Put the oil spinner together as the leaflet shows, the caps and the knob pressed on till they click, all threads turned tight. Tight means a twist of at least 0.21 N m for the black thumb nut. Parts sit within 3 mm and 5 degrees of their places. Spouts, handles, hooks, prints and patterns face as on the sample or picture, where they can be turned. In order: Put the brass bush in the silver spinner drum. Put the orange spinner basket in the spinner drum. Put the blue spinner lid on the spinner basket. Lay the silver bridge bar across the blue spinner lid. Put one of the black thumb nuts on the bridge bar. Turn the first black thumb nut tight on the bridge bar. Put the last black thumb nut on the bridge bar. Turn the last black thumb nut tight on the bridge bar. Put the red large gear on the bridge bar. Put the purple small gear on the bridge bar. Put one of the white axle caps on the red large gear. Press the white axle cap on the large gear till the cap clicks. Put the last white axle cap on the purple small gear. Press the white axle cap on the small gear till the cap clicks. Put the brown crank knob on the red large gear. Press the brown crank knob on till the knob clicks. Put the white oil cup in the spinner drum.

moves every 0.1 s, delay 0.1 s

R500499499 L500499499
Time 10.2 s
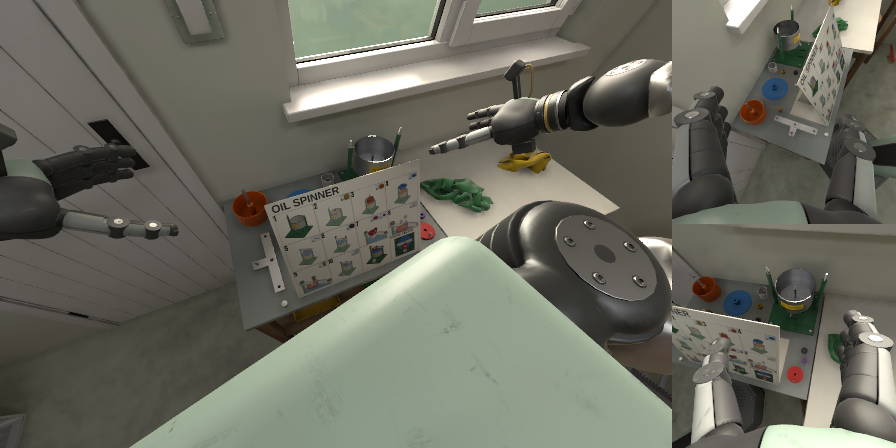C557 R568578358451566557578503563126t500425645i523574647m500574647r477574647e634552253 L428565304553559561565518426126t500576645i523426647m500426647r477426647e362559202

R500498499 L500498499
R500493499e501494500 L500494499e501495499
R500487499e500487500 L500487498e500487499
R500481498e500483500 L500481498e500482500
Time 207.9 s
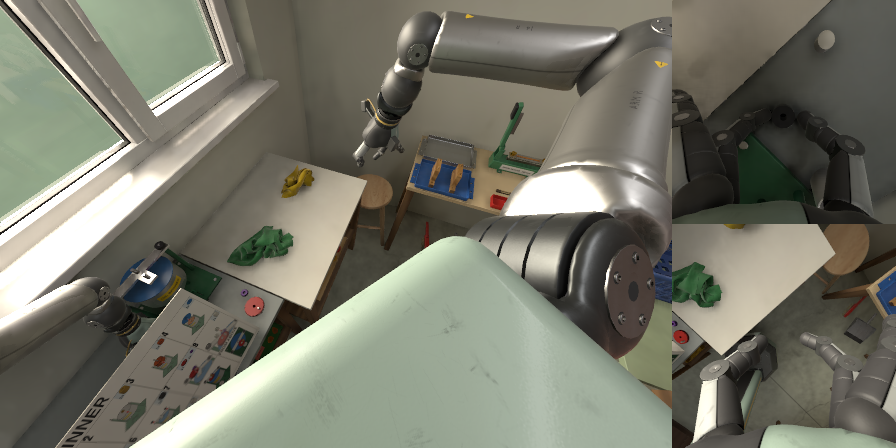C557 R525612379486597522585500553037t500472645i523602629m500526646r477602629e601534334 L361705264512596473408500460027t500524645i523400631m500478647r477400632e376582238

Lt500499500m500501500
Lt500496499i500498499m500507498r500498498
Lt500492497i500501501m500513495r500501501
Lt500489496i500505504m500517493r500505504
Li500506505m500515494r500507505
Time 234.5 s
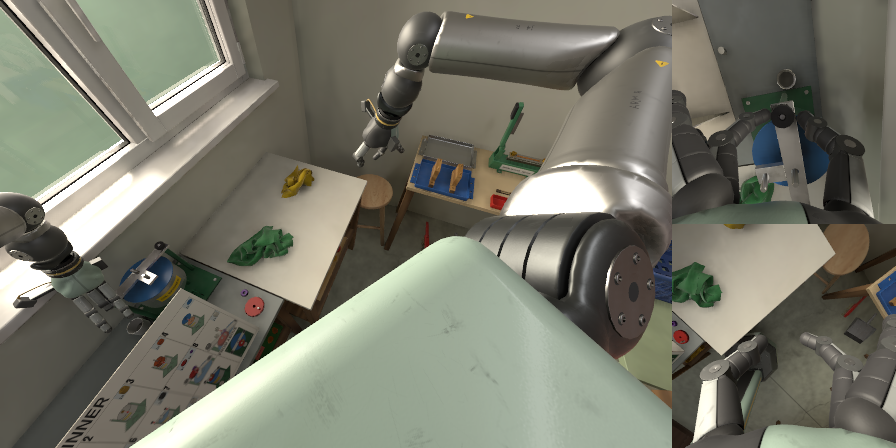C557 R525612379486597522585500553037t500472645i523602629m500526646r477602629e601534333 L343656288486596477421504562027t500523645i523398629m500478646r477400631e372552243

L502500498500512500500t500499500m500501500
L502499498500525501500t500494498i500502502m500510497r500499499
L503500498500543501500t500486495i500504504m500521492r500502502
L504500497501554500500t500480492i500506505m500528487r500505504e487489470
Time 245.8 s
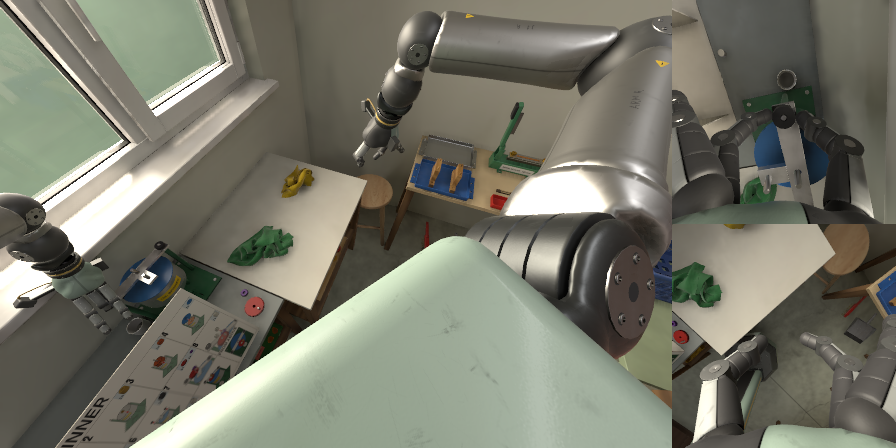C557 R525612379486597522585500553037t500472645i523602629m500526646r477602629e601534333 L343656288485596476422504563025t500523644i523398630m500480647r477399631e372552243

L502500498500534500500t500492498i500502502m500514495r500501500e493487488
L504500498500549500500t500485494i500505504m500524489r500504503
L503499496500556500500t500482492i500508506m500528486r500506505e485496464
L502499496500556500500i500507505m500527487r500505504e484505456
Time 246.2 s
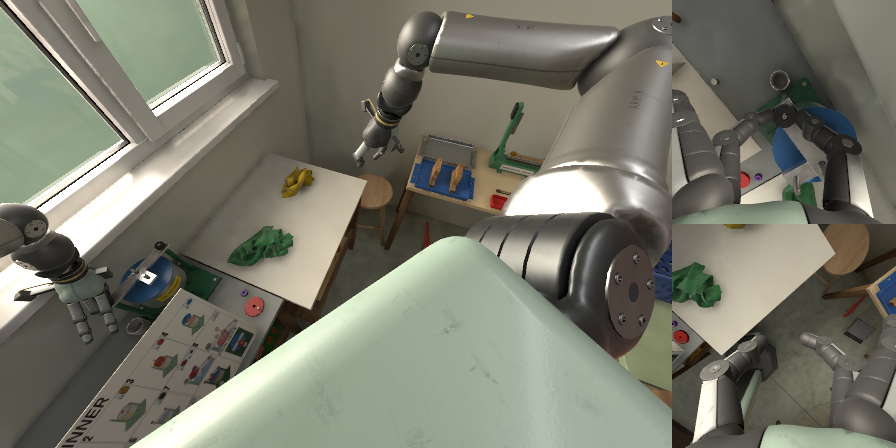C557 R525612379486597522585500553037t500472645i523602629m500526646r477602629e601534333 L344656288475596486461504592021t500521644i523400631m500482646r477403634e369547237

L501499495500556500500t500481492i500506505m500528487r500504503e488498458
L501499495501557501500i500507504e490496459
L500499496504555506500i500507504r500503502e491504449
L499499496508549510500i500506504
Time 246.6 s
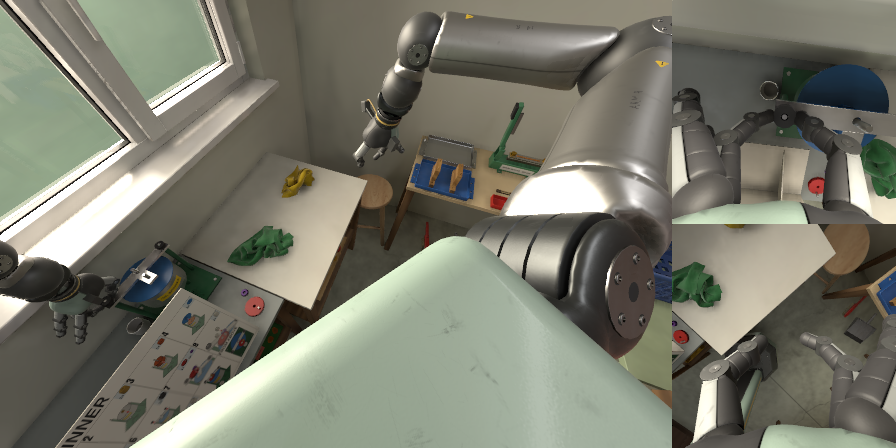C557 R525612379486597522585500553037t500472645i523602629m500526646r477602629e601534333 L344656287473595513552504585019t500520644i523410639m500483646r477409639e363547212

L499499497507529507500i500507504r500502501
L499498498503510503500
Lr500502501
Lt500482493i500504502m500527488r500504502
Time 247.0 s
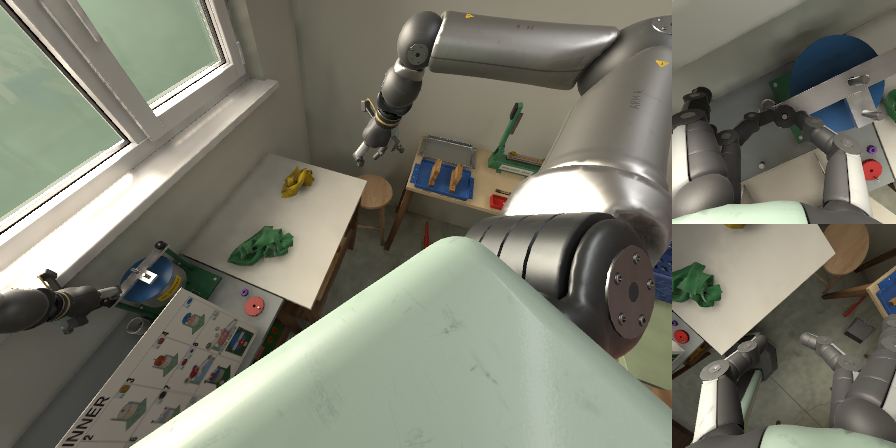C557 R525611380486597522585500553037t500472645i523602629m500526646r477602629e601534334 L344656288472592529579504562019t500520644i523417643m500483646r477412640e362548204

L500498499500499500500t500486495m500521491r500503502
L500498499499497499500t500495499i500501500m500507498r500499500
L499497500498494497500t500501500i500498499m500500499r500497499e499503510
L500497500496489495500m500499500
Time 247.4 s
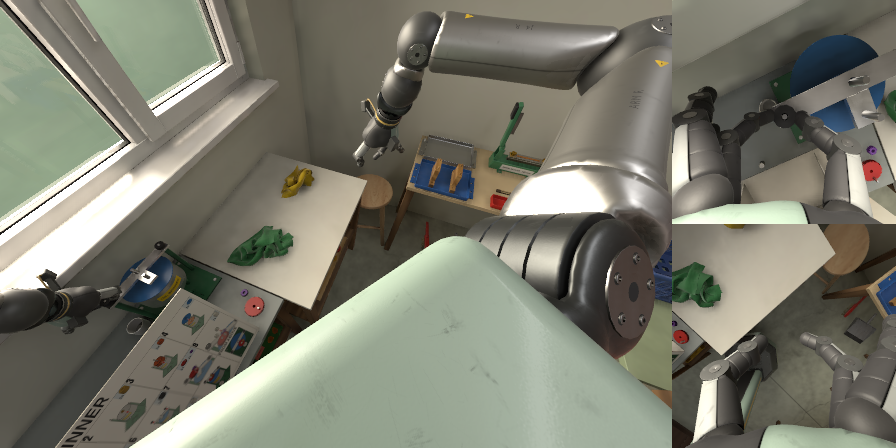C557 R525612379486597522585500553037t500472645i523602629m500526646r477602629e601534334 L344656287473592527577504564021t500521645i523420644m500482646r477413641e362549205

L500497500495483494500t500500499r500499499
L502498501495469494500t500500499m500499500r500500499
L503498501496453495500t500501500m500498500
L503498502498446497500t500501500m500498500r500499499
